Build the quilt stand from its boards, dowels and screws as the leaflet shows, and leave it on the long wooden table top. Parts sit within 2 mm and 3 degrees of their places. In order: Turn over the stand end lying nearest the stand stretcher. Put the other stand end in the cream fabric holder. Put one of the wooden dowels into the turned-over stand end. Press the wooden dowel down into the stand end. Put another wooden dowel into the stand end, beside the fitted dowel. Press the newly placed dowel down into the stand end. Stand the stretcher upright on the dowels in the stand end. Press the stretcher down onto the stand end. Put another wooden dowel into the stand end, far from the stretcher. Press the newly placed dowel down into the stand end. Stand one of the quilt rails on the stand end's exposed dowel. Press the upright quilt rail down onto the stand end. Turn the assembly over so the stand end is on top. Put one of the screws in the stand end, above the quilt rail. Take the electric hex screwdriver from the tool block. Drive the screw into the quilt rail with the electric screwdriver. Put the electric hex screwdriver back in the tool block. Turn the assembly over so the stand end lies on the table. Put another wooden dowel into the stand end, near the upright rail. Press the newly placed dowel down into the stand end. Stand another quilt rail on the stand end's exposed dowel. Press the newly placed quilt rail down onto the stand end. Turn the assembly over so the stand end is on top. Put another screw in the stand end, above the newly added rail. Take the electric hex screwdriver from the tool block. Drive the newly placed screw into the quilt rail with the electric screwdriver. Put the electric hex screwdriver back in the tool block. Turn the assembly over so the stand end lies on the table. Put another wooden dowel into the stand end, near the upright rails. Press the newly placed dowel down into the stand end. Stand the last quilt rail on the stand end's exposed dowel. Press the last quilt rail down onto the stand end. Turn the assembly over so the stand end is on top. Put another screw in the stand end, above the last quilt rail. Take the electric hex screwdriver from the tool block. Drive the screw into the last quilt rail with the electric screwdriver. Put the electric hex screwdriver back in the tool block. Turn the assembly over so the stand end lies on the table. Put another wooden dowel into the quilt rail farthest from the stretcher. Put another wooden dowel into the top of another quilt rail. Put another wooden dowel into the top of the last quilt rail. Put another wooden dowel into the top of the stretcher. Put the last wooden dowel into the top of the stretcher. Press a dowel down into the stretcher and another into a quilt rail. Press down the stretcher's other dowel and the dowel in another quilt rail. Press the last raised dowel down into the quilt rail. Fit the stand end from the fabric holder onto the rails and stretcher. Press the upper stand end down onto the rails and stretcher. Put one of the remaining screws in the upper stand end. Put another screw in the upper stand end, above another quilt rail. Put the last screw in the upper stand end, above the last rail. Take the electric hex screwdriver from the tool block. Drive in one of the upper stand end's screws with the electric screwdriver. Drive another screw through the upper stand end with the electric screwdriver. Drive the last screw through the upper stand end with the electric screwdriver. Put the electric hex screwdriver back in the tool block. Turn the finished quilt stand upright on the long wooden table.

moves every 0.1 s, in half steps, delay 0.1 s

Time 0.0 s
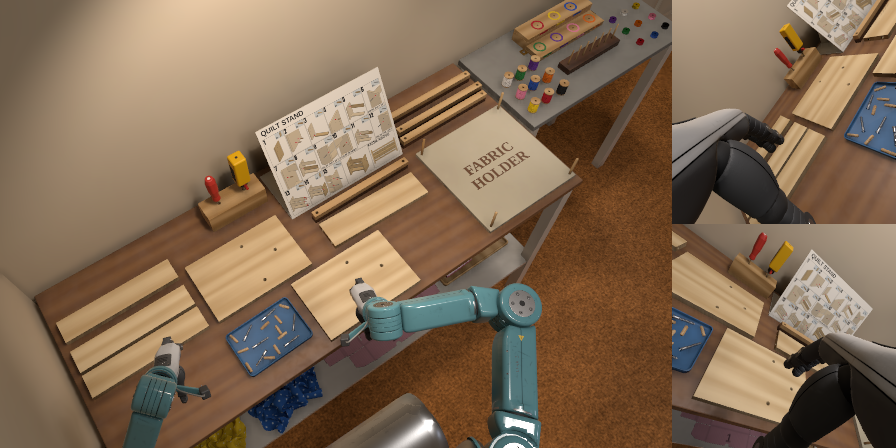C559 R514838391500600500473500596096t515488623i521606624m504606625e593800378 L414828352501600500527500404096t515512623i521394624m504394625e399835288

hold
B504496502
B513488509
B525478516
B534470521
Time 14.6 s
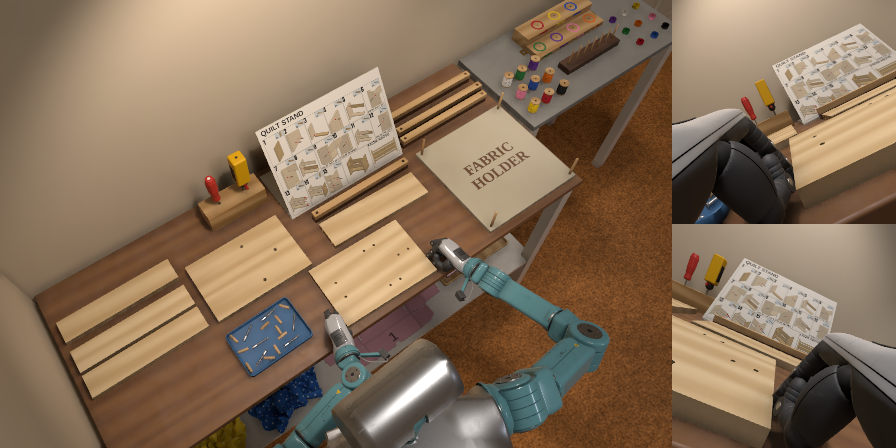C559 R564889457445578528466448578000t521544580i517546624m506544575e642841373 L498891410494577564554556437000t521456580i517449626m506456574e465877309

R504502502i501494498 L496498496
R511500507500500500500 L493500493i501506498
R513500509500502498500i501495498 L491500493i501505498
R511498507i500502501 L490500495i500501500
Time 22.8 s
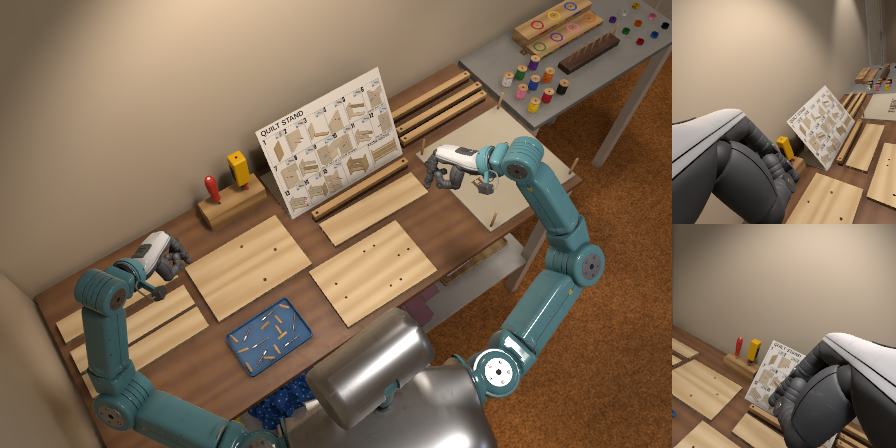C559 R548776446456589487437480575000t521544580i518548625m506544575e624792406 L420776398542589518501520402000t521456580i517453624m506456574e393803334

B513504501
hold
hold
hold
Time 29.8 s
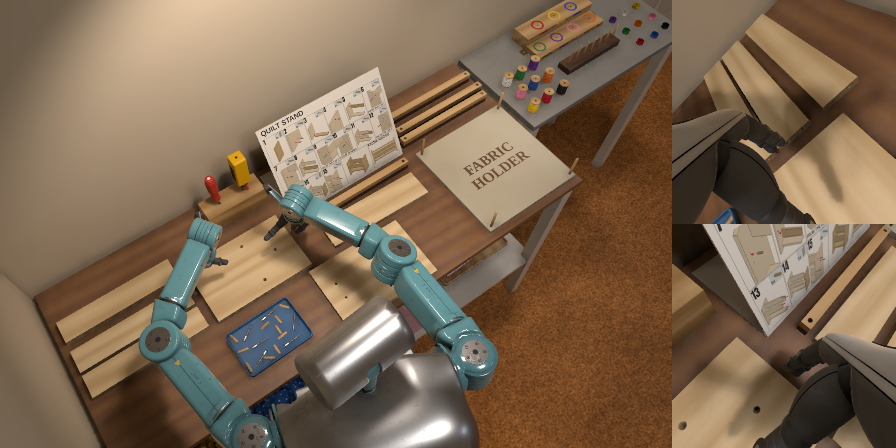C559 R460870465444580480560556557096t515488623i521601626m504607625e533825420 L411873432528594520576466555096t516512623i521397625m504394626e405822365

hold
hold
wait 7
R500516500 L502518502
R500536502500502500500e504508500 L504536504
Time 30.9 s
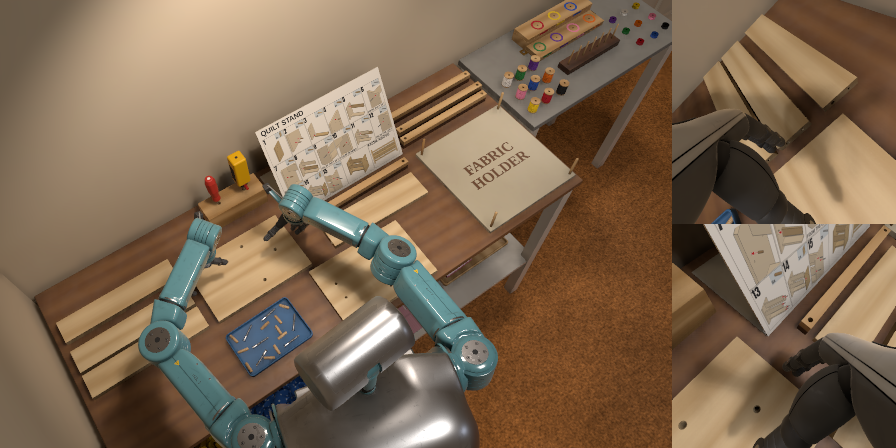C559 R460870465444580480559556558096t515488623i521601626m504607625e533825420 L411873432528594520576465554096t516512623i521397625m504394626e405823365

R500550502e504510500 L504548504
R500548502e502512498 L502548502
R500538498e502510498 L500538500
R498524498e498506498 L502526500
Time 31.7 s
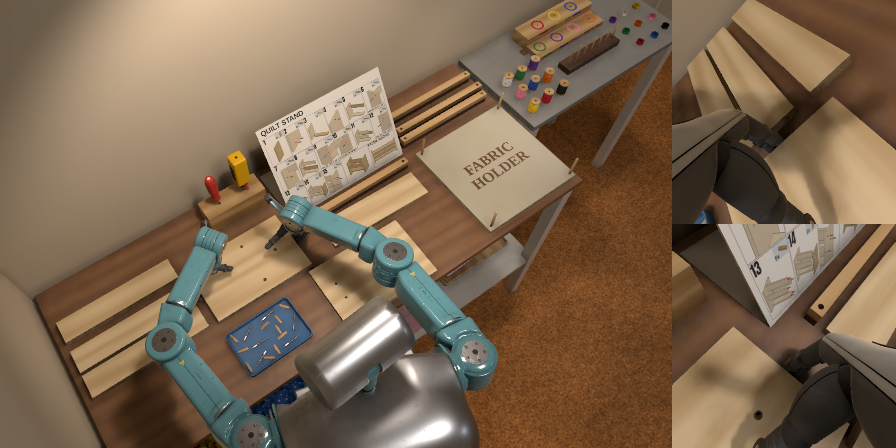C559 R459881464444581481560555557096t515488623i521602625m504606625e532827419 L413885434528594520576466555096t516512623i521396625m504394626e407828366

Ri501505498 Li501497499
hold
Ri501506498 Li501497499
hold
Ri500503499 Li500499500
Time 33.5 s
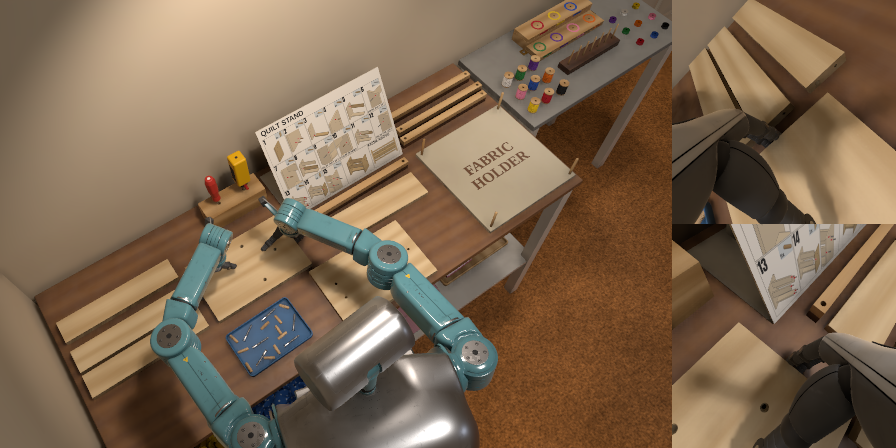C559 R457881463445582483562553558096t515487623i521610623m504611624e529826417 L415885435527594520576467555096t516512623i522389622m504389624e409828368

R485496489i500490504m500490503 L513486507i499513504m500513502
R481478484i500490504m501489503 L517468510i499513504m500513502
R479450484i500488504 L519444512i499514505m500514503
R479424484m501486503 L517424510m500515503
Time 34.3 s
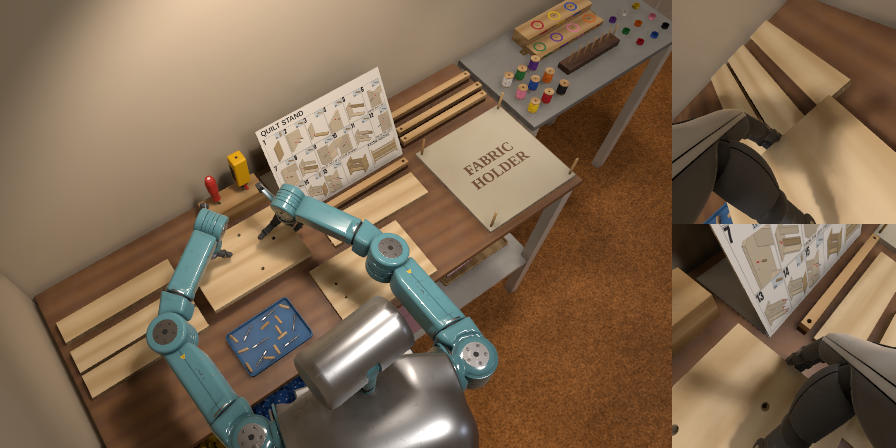C559 R457861464445582483563553557096t515487623i522610622m504613625e529814417 L415863435526595519576468556096t516512623i521391623m504390625e410817370

R513434461i499482506m500480502 L557436491i499518505m500518502
R540464449i499482505m500480502 L582466477m500519502
R561486441i499481506m500479502 L599488468i499520506m500520502
R572494436i499480506m500478502 L606496463
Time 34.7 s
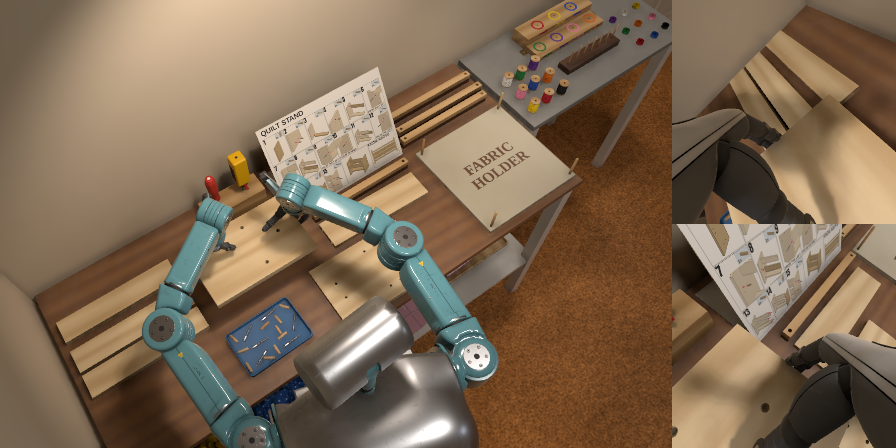C559 R466850459446582484563553557096t515488623i521610623m504611625e546812426 L424852431526595519576468556096t516512623i521391623m504390625e409811368

R574494436i499479506m501477502 L604498461i499521506m500521502
R576496436m501477502 L604498459
R576496438i500479505m501477501 L595498464i499520505m501520501
R575496440i500479505 L564498481
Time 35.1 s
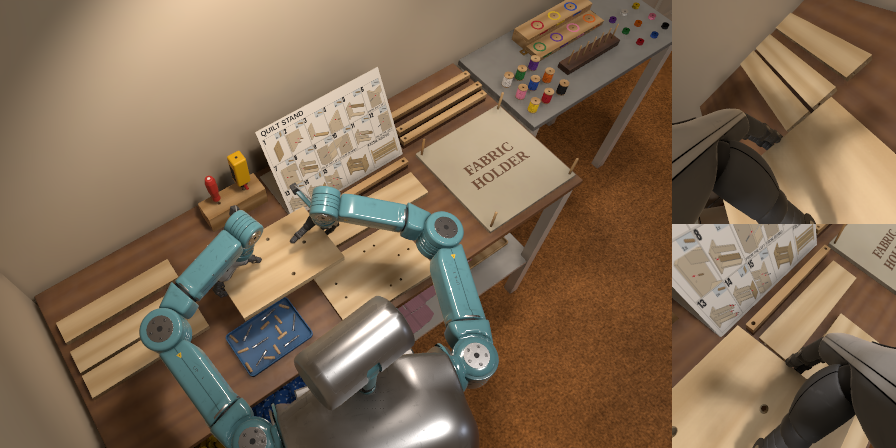C559 R485850449445582484563553557096t515488623i521607624m504608625e568815431 L442852421525595519577468556096t516512623i521394624m504393625e409809369

R554496450m501478501 L532498499
hold
R495496486m501485501
Ri500486503m501487501 Li499513503m500515501
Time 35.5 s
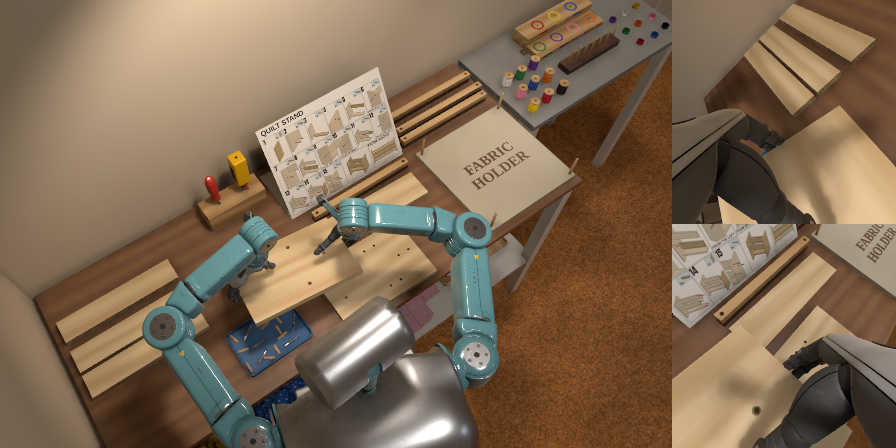C559 R496850443445582483562554557096t515488623i521602625m504601626e576816431 L446852419526595519577468555096t516512623i522399626m505396625e410809369

Rm501488501 Li499512503
Ri500487503m501490501 Li498511503m500514501e502492500
Ri500488503m501490501 Li498510502m500513501
Rm501491501 Li498508502m500512501
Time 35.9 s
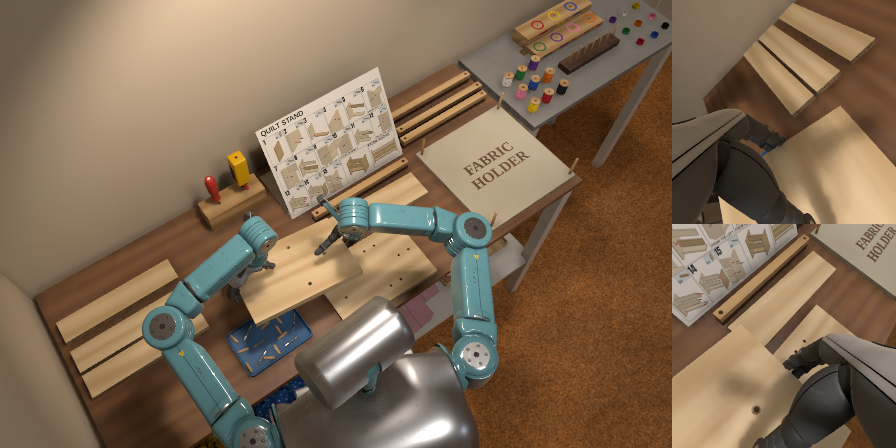C559 R497850443445581482562554557096t515488623i521603625m504602626e577816431 L447852419527594519577467555096t516512623i521399626m504397626e410808369

Ri500488503m501491501 Lm500512501
Ri500489503m501492501 Li499508502m500512501
Rm501492501 Li499507502m500512501
Ri500490503m501493501 Lm500511501
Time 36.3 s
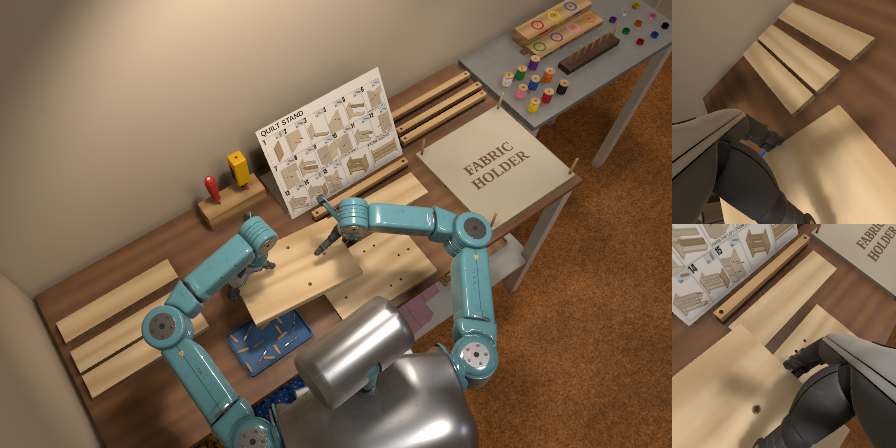C559 R496850443445581482562555557096t515488623i521603625m504603626e577816431 L447852419527594519577467555096t516512623i521398625m504396626e410808369

Rm501493501 Li499506502
R489496493i500490502m500494500 Li499505502m500511501
Ri500491503 Li499505501m500510501
R489496493m500494500 Li499504501
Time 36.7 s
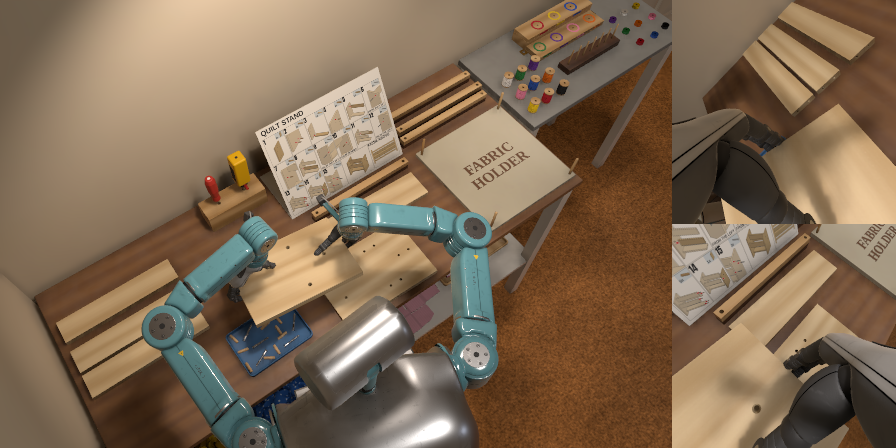C559 R496850443445581482562555557096t515488623i521603625m504603626e576816431 L447852419527594519577467555096t516512623i521396625m504394626e410808369

Rm501496500
Ri500491503
Li499505502
Rm500495501
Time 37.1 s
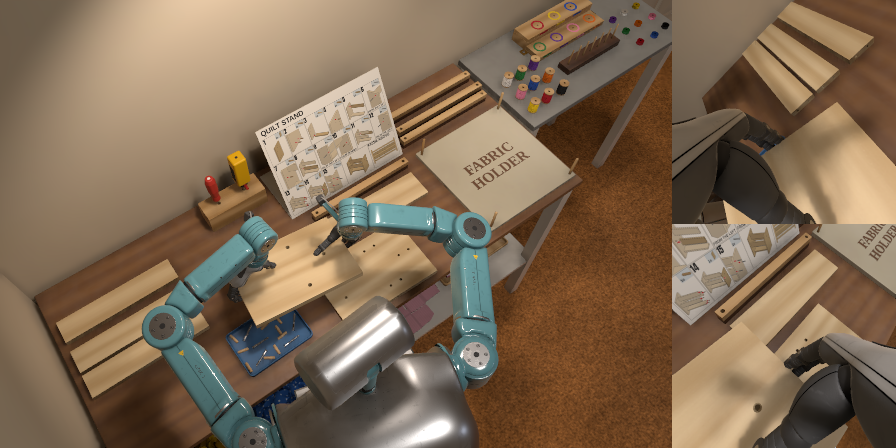C559 R496850443444581481561555557096t515488623i521606624m504605625e576816431 L447852419527594519577467555096t516512623i521395625m504394625e410808369

Lm500512501
Li499504501
Rm500495501
hold
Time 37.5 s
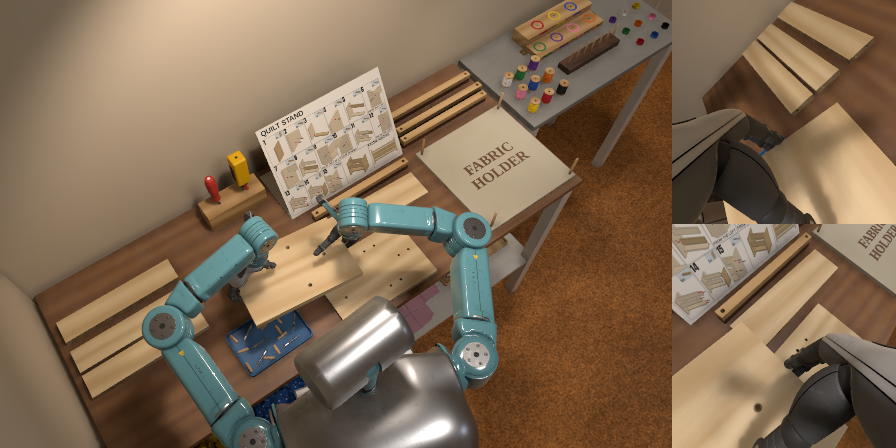C559 R496850443444581481561555557096t515488623i521605624m504605625e576816431 L447852419527594519577467555096t516512623i521396625m504394625e410808369

Rm501496501 Li500503501
hold
hold
Ri501491503 Li500502501
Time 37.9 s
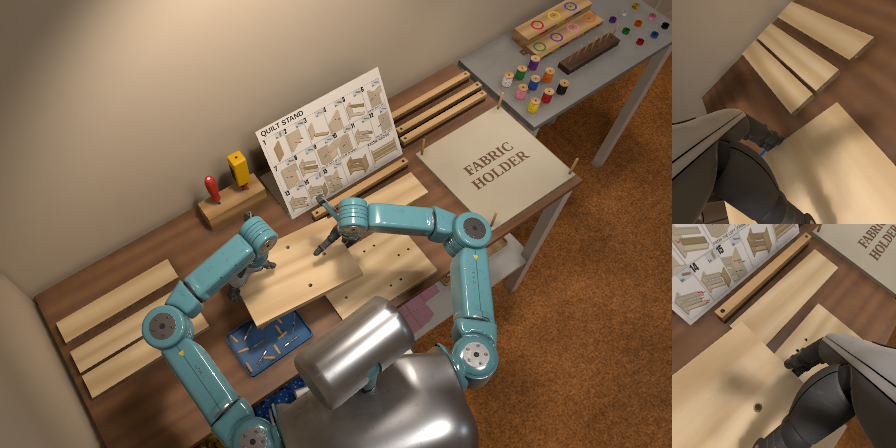C559 R496850443444581481561555557096t515488623i521605624m504606626e576816431 L447852419527594519577467555096t516512623i521396625m504394625e410808369

hold
Rm500496500
Li500502501
Lm500512501
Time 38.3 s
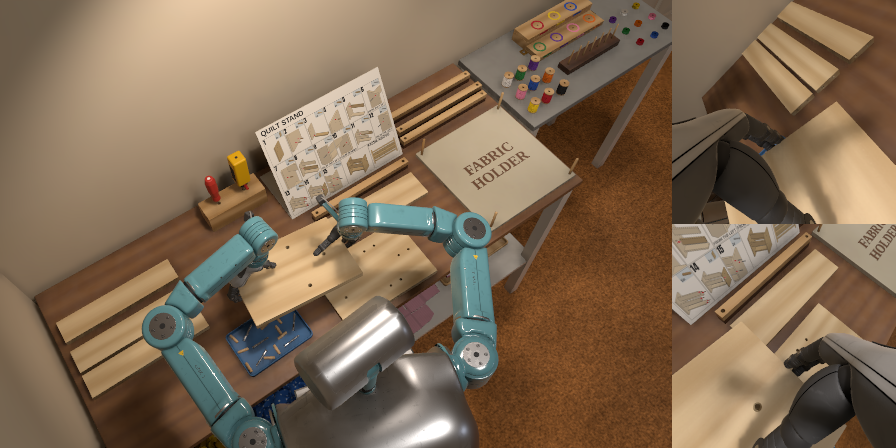C559 R496850443444581481561555557096t515488623i521606624m504606625e576816431 L447852419527594519577467555096t516512623i521395624m504393625e410808369

Ri500493502
Ri500505498m500502500 Li500498500m500497500
Ri500508498m500504500 Li500497499m500491499
Ri500509497 Li500497499m500490499
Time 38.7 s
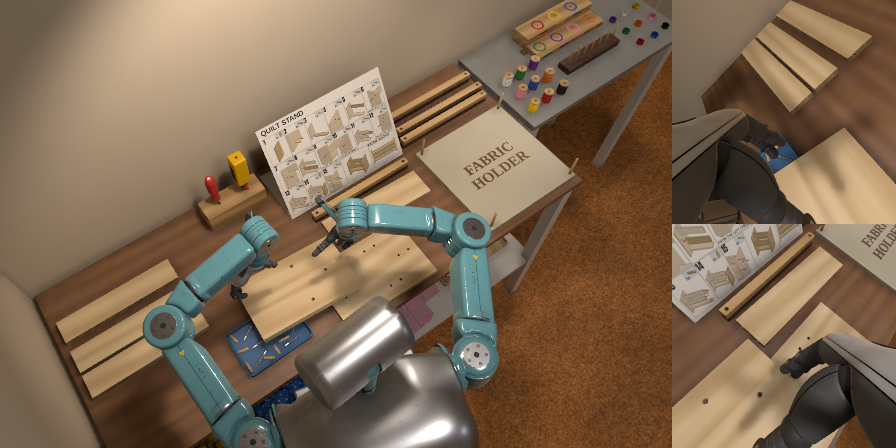C559 R495849442444580481560556557096t515488623i521598627m504604626e576816431 L448852420528594520576466555096t516512623i521397625m504402626e410808369

hold
hold
hold
hold
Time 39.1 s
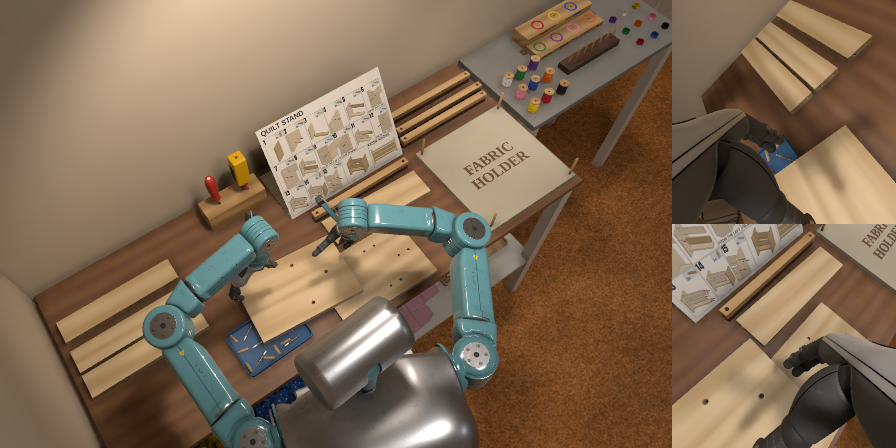C559 R495849442443580481560556557096t515488623i522606624m504606626e576816431 L448852420528594520576466555096t516512623i521394624m504394625e410808369

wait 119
L500502500
R500502500
Re502496496 L500502500e500492496
R500502500e503490494 Le503486494
Re505486492 Le504484494
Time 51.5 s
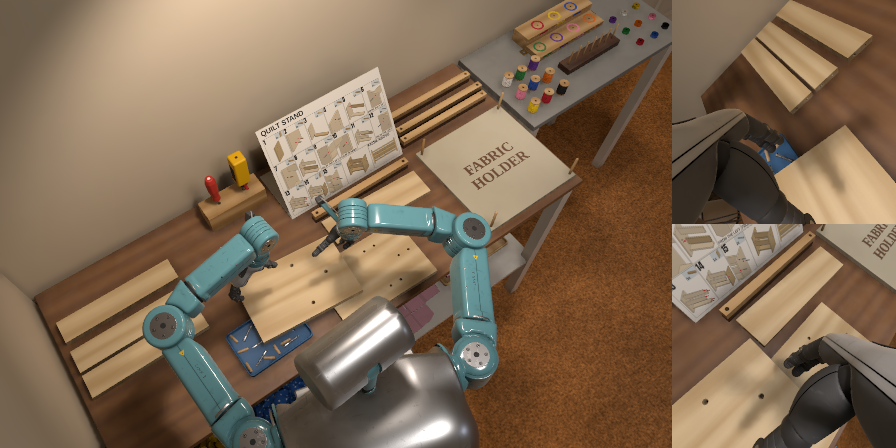C559 R495849442443580481560556557096t515488623i522606624m504606626e576815430 L448852420528594520576466555096t516512623i521394624m504394625e411807369

Re505486490 Le504486494
R500502502e505482488 Le507482493
Re505478486 L500502500e507480491
Re505478486 Le507478491
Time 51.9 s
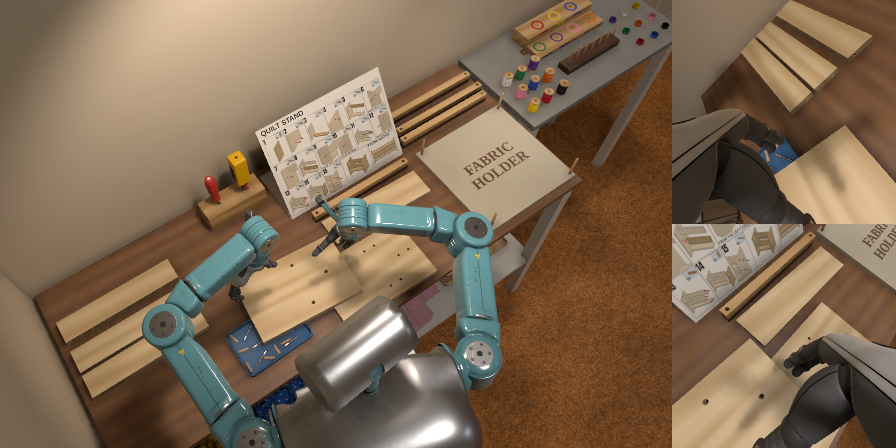C559 R495849442443580481560556557096t515488623i522606624m504606626e577811428 L448852420528594520576466555096t516512623i521394624m504394625e412803367

Re503476486 Le507476491
Re503476486 Le509476493
Re503476486 Le509474493
Re503476488 Le509476493
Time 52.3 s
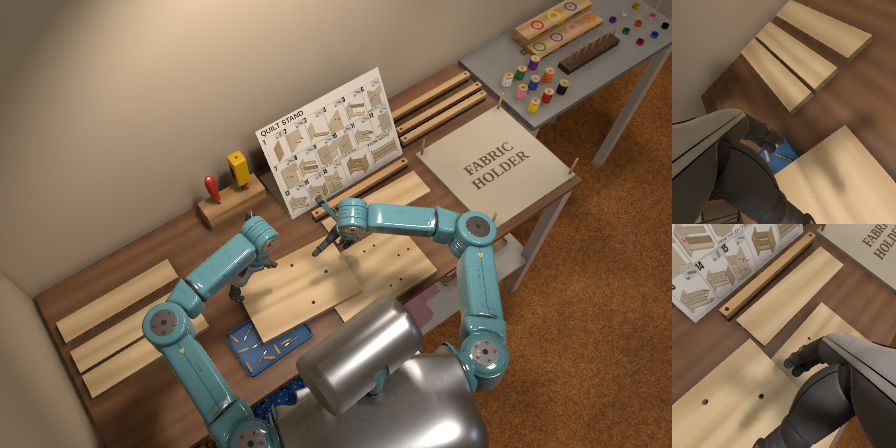C559 R495849442443580480560556557096t515488623i522606624m504606626e578806425 L448852420528594520576466555096t516512623i521394624m504394625e414798366

R500500500e501478488 Le507478493
Re501480490 Le506482495
Re501482492 L500498498e506484495
Re501486492 Le504486496
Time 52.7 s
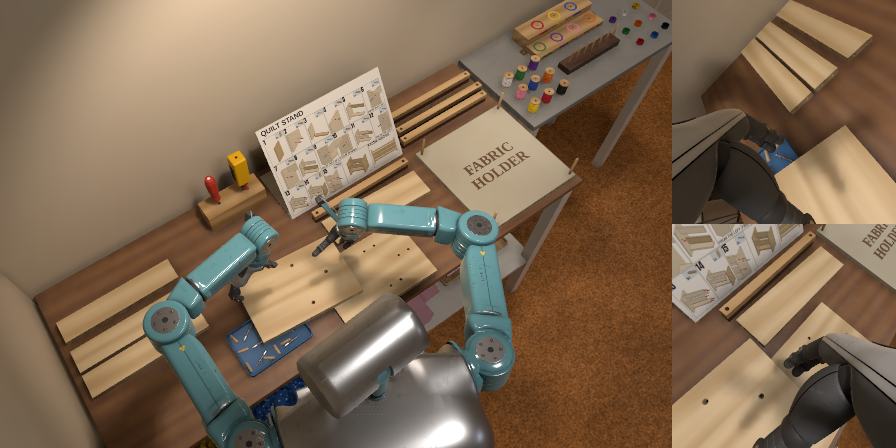C559 R495849442443580480560556557096t515488623i522606624m504606626e578802423 L448852420528594520576466555096t516512623i521394624m504394625e415794365

R500498500
Re500494498 L500498500e502494498
hold
hold
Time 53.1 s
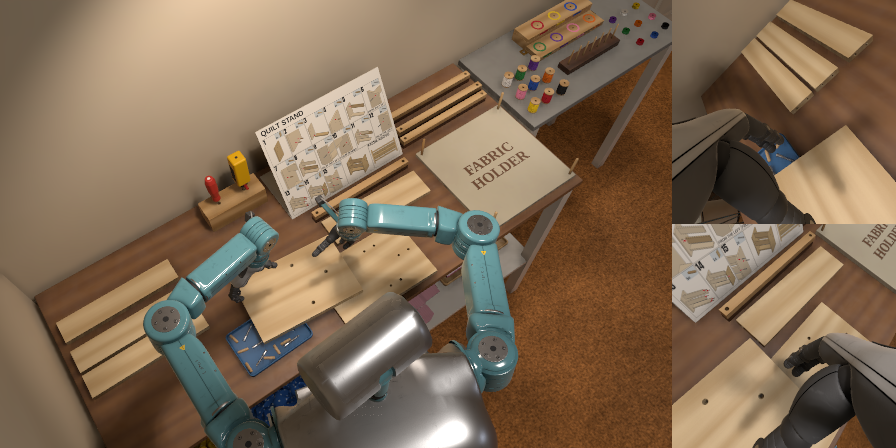C559 R495849442443580481560556557096t515488623i522606624m504606626e578800422 L448852420528594520576466555096t516512623i521394624m504394625e416792364

L500500500
hold
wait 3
R504518504494504496500 L495518494505504492500
R505538510487508491500 L489536487511508483500
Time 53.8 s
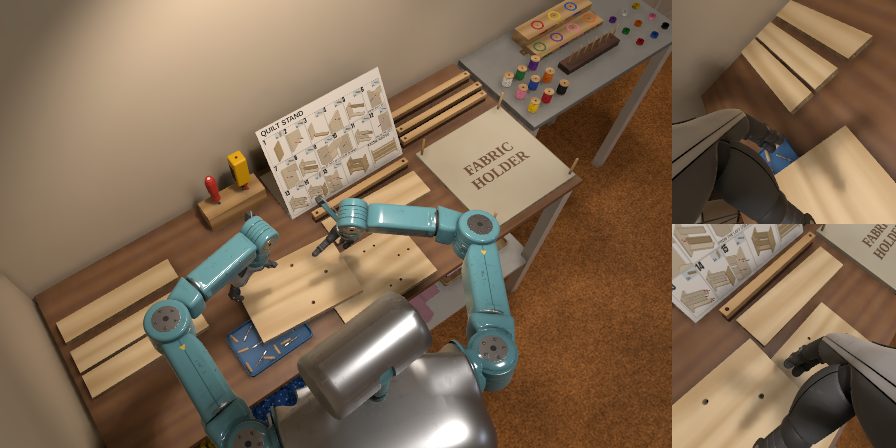C559 R495851442444580480561556556096t515488623i522606624m504606626e577801422 L448853419530593521576464554096t516512623i521394624m504394625e415793363

R505556514481510488500 L481552482516510475500
R505560516479510486500 L481556482516512473500
R507552515483510489500 L485546485514510479500
R505534510489508493500 L491530491509506487500
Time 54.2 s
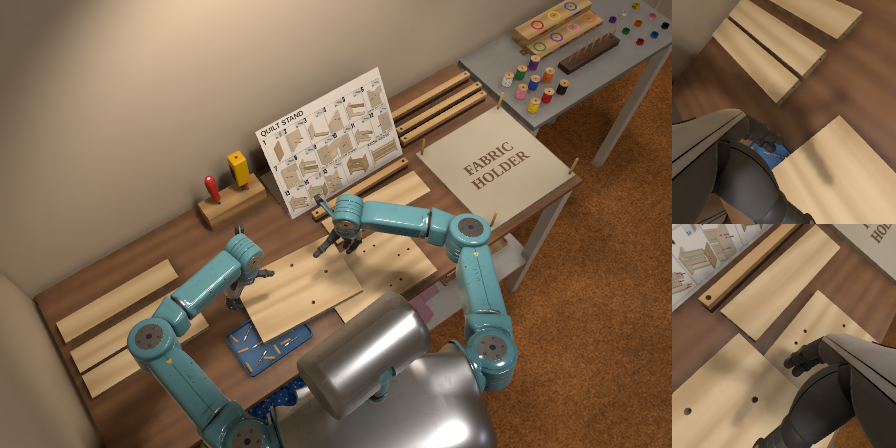C559 R496861445449582473569557545096t515488623i522606624m504606626e571805422 L445863416545585527573447544096t516512623i521394624m504394625e405800353

R504516504 L496514496505502492500
hold
hold
hold
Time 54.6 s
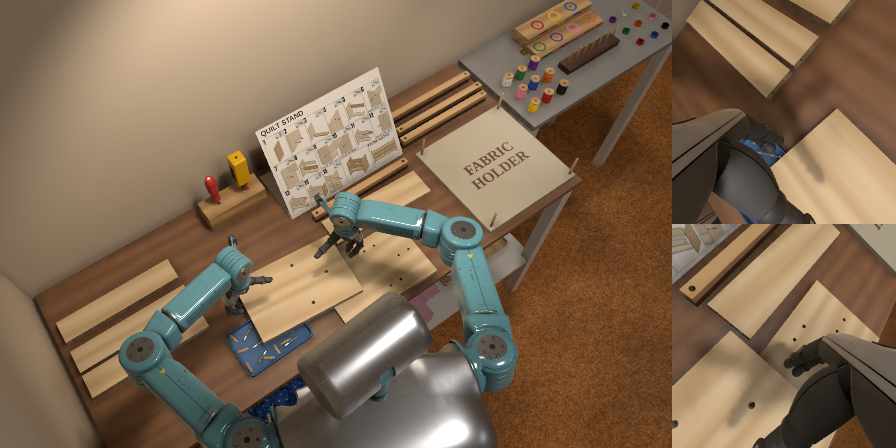C559 R497864446450582472571557541096t515488623i522606624m504606626e570806421 L445865416550582529571442541096t516512623i521394624m504394625e403802350

hold
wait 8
R500504500 L500502500
R496520502 L502520502500502500500
R494538501498498498500 L502538504
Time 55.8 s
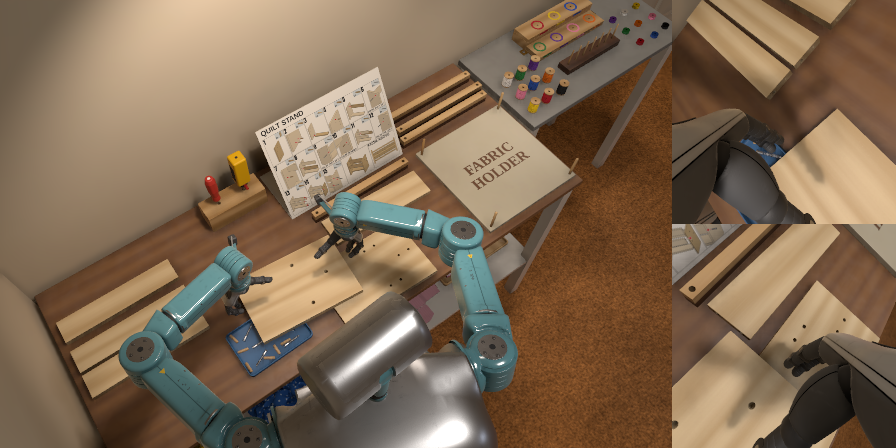C559 R497866446450582472571557541096t515488623i522606624m504606626e570806421 L445866416550582529571443541096t516512623i521394624m504394625e404802351

R496548500 L502550502
R498550500500500500500 L502548500e508516505
R498540498 L502538500
R498524498 L502524502
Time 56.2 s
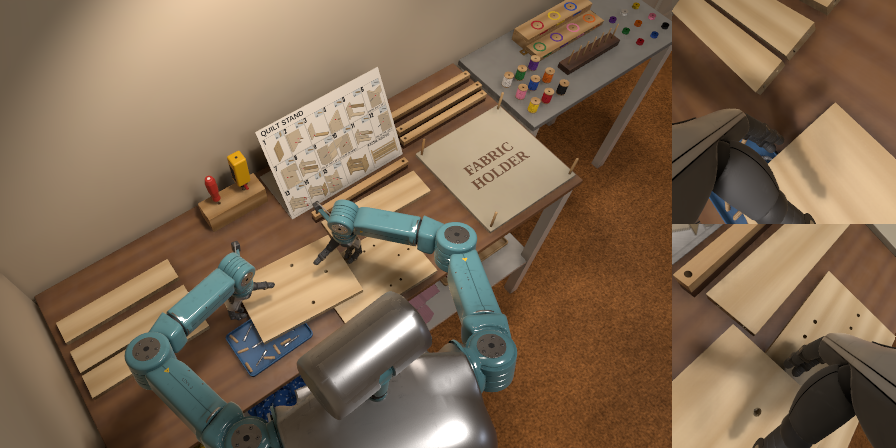C559 R496875446451582471571557541096t515488623i522606624m504606626e568811420 L445876416550582528571443541096t516512623i521394624m504394625e405806352

R496512498 L504512502
R492504495 L508504505
hold
Ri499498501
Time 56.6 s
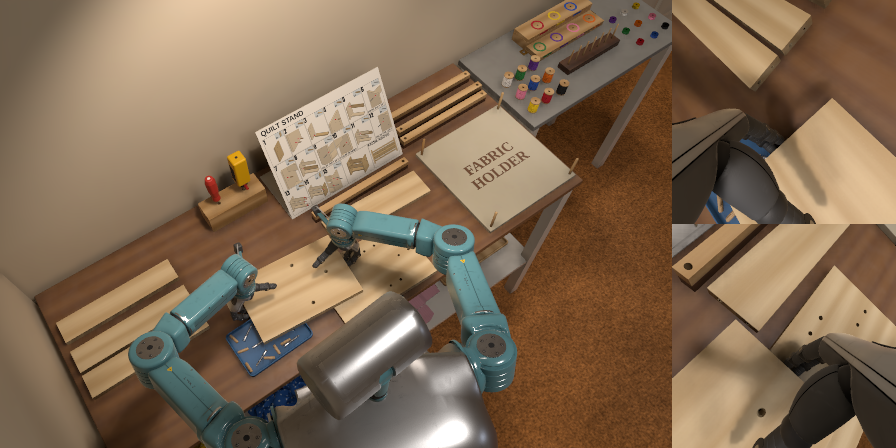C559 R495877445451582471571557541096t515488623i522606624m504607625e567812419 L446878417550582528571443541096t516512623i521394624m504394625e406807352

hold
Ri500499501
hold
hold
R494500497 L504500502
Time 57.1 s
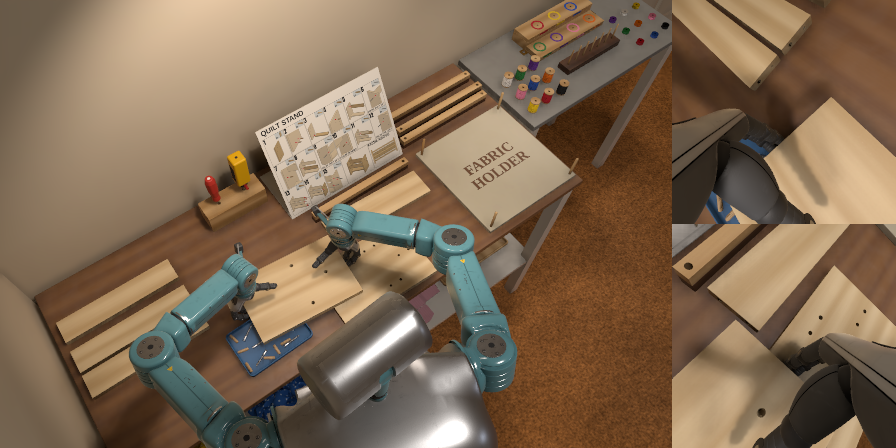C559 R495877445451582471571557541096t515487623i521605625m504607625e567811420 L446877417550582528571443541096t516512623i521394624m504393625e406807352

R490500495i500501500 L510500505
R487500493 L513500507
R485500491 L515500507m500502501
R485500491 L515500509i500503501m500504501
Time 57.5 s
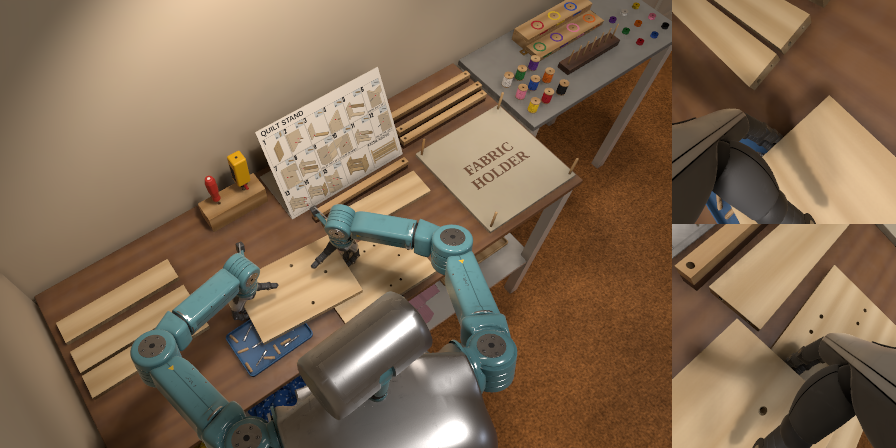C559 R494877444451583472572556541096t515487623i521609623m504611624e565811419 L447877418549583528571444541096t516512623i521391623m504390624e408807354

R485502491i500495502m500494501 L515500509i500505502
R485502491m500492501 L515500509i500507503m500508502
R483502490i499492503m499490502 L517500510i500509503m500510502
R481502488i499491503m499489502 L519500510i500510504m500512503
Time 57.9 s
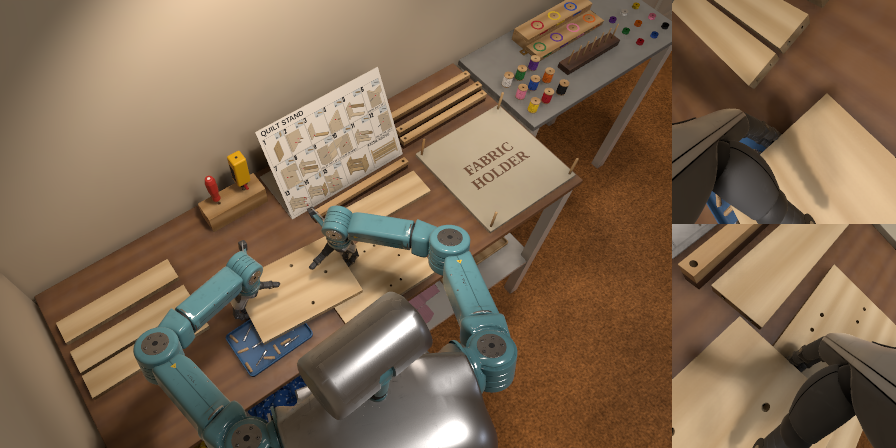C559 R493877444452583472572555541096t515487623i521611622m504613623e564811419 L448877418548583527572445542096t516512623i521388622m504387624e409807355

R481502488i500489504m500488503 L519500510i500512504m500513503
R481502486i500488504m500486503 L521500510i500513505m500515503
R479502486i500486505m500484503 L521500512i500515505m500517503
Ri500485505m500483503 Li500516506m500518504
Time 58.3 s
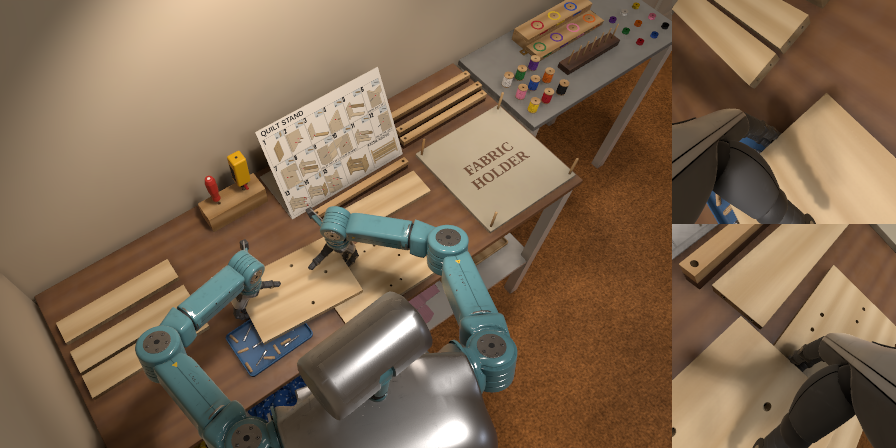C559 R493877444453584473573554541096t515487623i521612621m504613623e563811419 L448878418547584527572446543096t516512623i521388621m504386623e409807356

Ri500483506m500481504 Li500517506m500519504
Ri500482506m500480504 Li500518506m500521504
Ri500481506m501479504 Li500519506m500521503
Ri500481506m501478503 Li500519506m500522503
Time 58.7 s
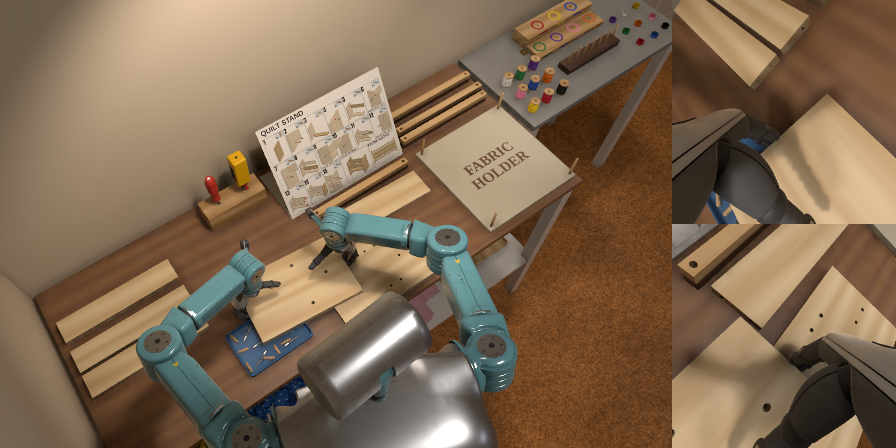C559 R493877444454584473574554541096t515487623i521610622m504611624e563811419 L448878418546584527573446543096t516512623i521390623m504389624e409807356

Ri500480506m501478503 Li500520506m500522503
Ri500480506m500477503 Li500520506m500523503
Ri500480506m500477503 Li500521506m500523503
Ri500480505 Lm500523502
Ri500480505m500477502 Li500521506m500524502
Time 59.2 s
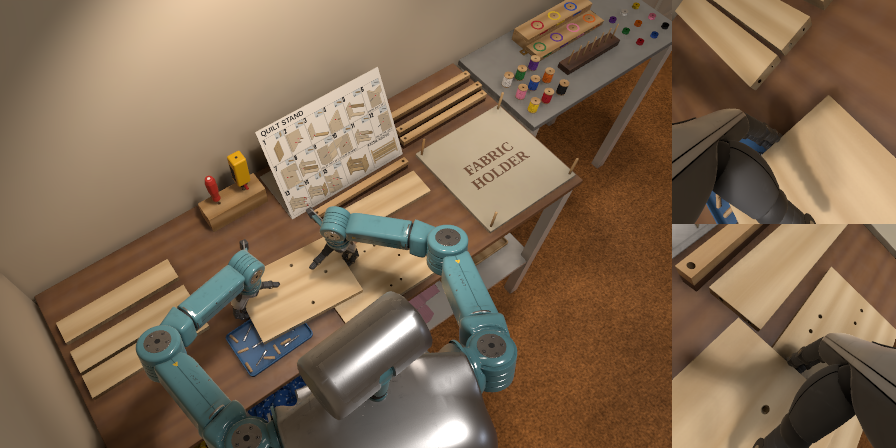C559 R493877445454585473574553541096t515488623i521608623m504609625e563811419 L448878418546585527573447543096t516512623i521392623m504391625e409807356

Ri500479505m500477502
R473498482m500476502 Li499521505m500524502
Rm500475502
R471490481i500478506e494496496 L531488513e506512497
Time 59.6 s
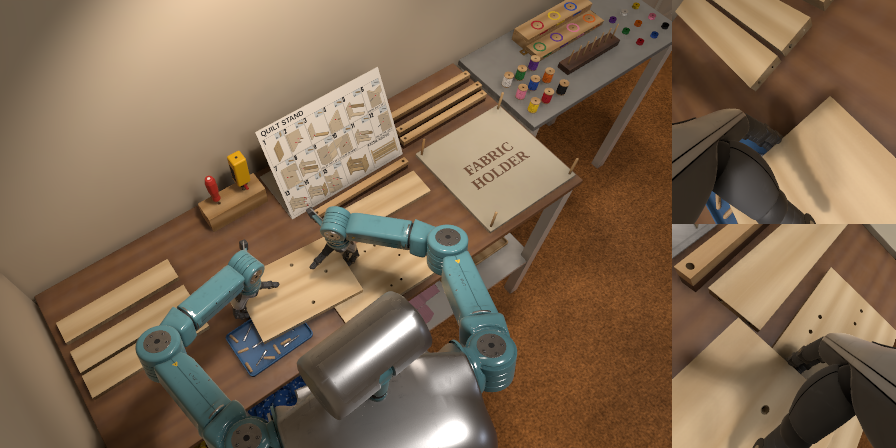C559 R494877445454585474574553541096t515488623i521608623m504609625e563811419 L447878418546585527573447543096t516512623i521395624m504393625e409807355

R472476480m500474502e493480493 L531474513m500522501e513520489
R470456479i500477506e491460491 L531456513e519516486
R470444479i499477506m500473502e491450489 L531442513509502491500i500518504e523510486
R470442479i499476505e491450489 L531440513i500517504m501521501e525506486
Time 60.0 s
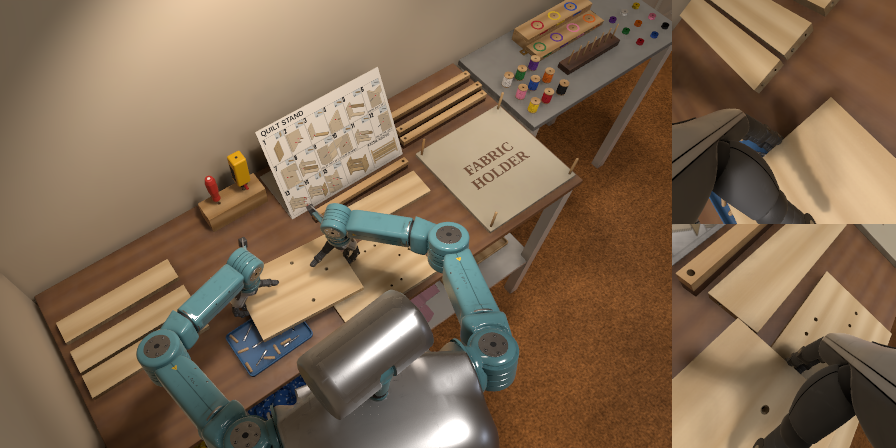C559 R494870445454585474574553541096t515488623i522607624m504608625e563803418 L447870418546585527573447543096t516512623i521396625m504394626e411809352

R468450479i499477505m500473501e489454489 L531448513e527500490
R468456479e489458489 L531456515e529498492
R470460479i500476505m500473501e489460489 L531458515m500521500e533502493
R470470479e487466487 L531466513i499516504e539506493
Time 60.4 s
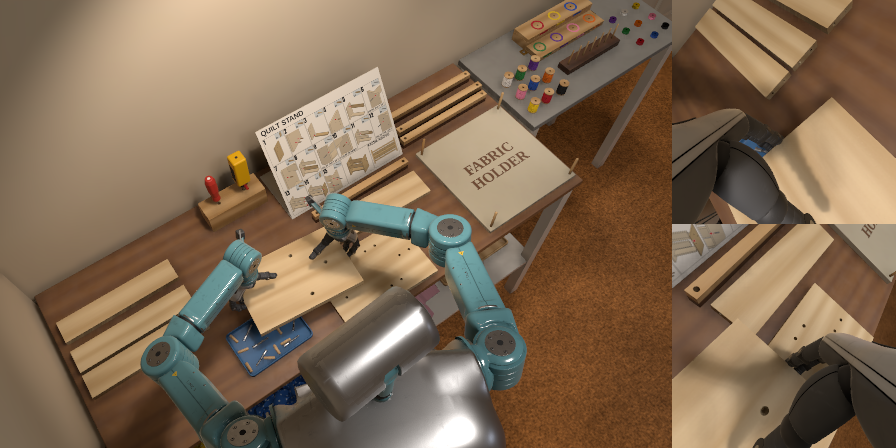C559 R494861445454585474574553541096t515488623i521607624m504608625e562793416 L447862418546585527573447543096t516512623i522396625m505394626e416808350

R468484479e487480489 L533482513505504490500e539518493
R468496477m500473501 L531496513e528522498
Li499517504
hold
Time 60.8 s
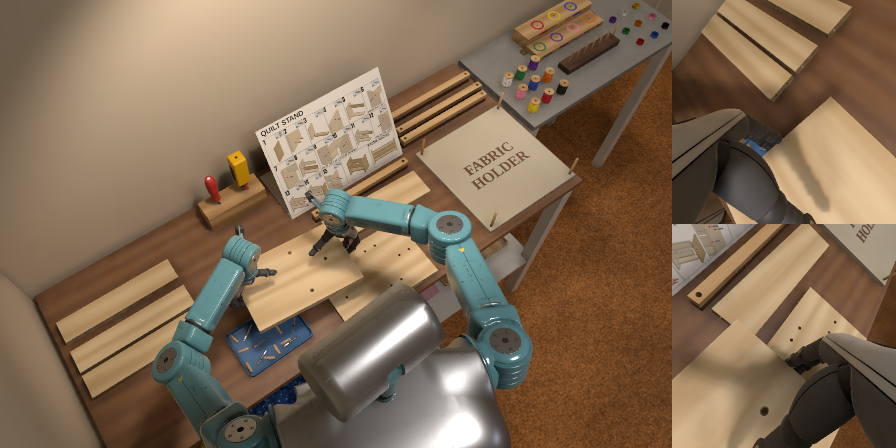C559 R494859445454585473574553541096t515488623i521606624m504607625e561790415 L447860418546585526573447543096t516512623i521394624m504393625e420810348

Ri499477505m500473501 Li499517504m499522501
hold
Li499515503
Rm501472501
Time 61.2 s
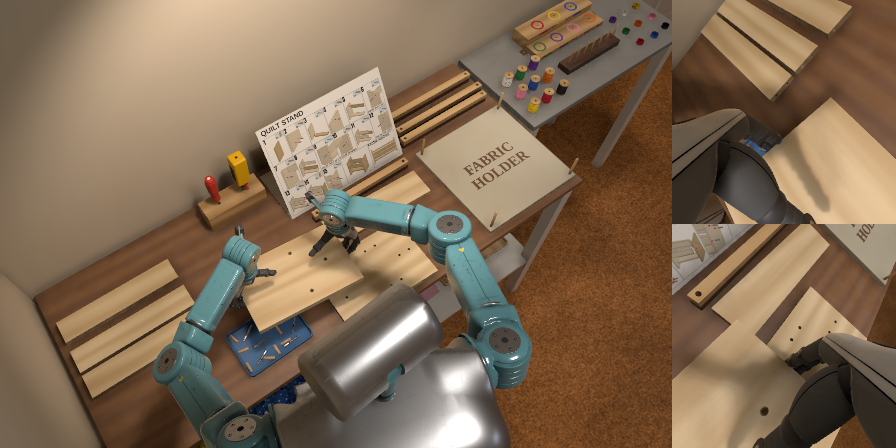C559 R494859445454585474574553541096t515488623i521606624m504607625e561790415 L447860418546585527573447543096t516512623i521395624m503393625e420810348

Li500514503m500521502
Li500514503
Li500513503m501522502
Li500513503
Li500512503
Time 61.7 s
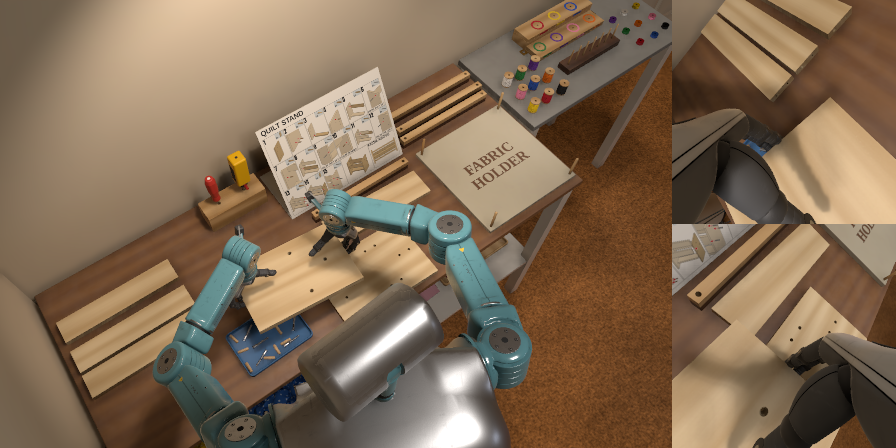C559 R494859445454585474574553541096t515488623i521606624m504607625e561790415 L447860418546585527573447543096t516512623i521394624m504393625e420810348

Ri500478505 Li500512503
Li500511503
Rm500473500
Li500511503 B500497500
Ri499480504 Li500511503m500524502 B501491501
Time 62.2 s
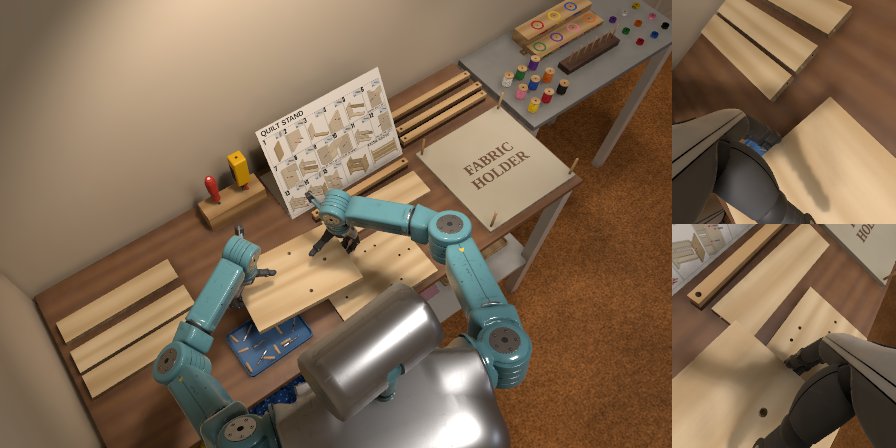C559 R495859445454585474574553541096t515488623i521604625m504605625e562790416 L447860418546585527573447543096t516512623i521393624m504392625e420810348

B503485501
Ri499481504m500475500 Li500510503 B504479501
Rm500477500 B505473502
Ri500483504m501478501 Lm500525502 B505468502
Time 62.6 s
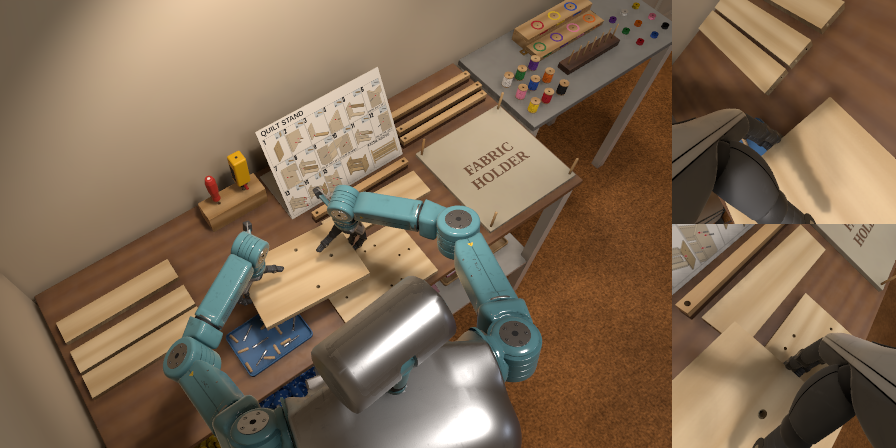C559 R501859450454585474574553542096t515488623i521603625m504603625e569790420 L454860422545585527573447544096t516512623i521393623m504391625e428810353

Ri500484504 Li500510503m500526501 B506463503
Ri500485504m501479501 B507459503
Lm500527501 B509454503
B509449503
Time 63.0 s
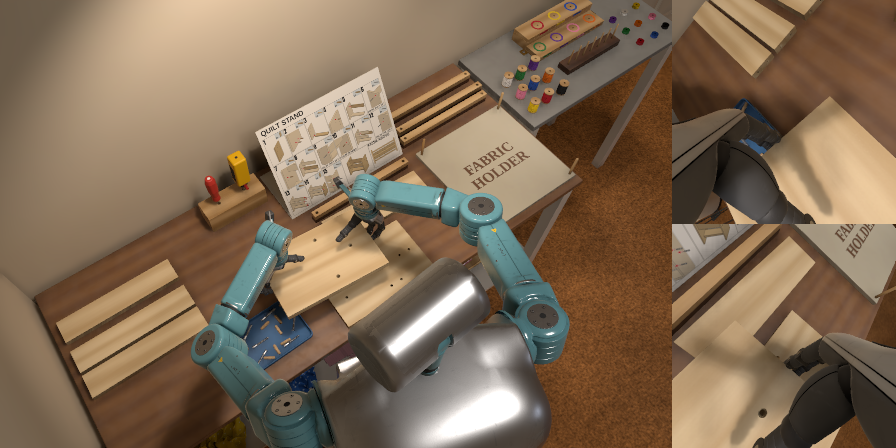C559 R516858458455585473574553542096t515488623i522605625m505605625e584790430 L469860431545585527572447544096t516512623i521393623m504392625e443810361

Ri499484504m500478501 Li500509502 B510445504
Lm500528501 B510442504
B511439504
Li500509502 B512436505
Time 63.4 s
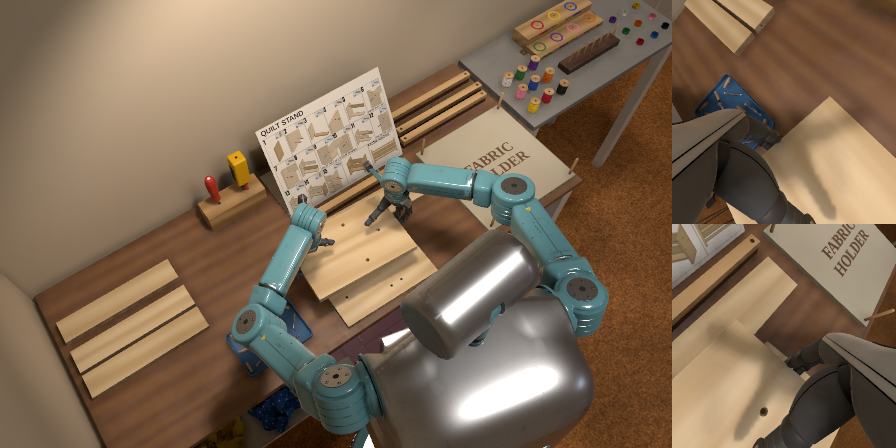C559 R536858471455585472573553543096t515488623i521606624m504606625e604790444 L490860443545585528572447545096t516512623i521393623m504392625e464810373

Li500508502 B512433505
Lm501529500 B512431505
B513429505
Li500508502 B513428505
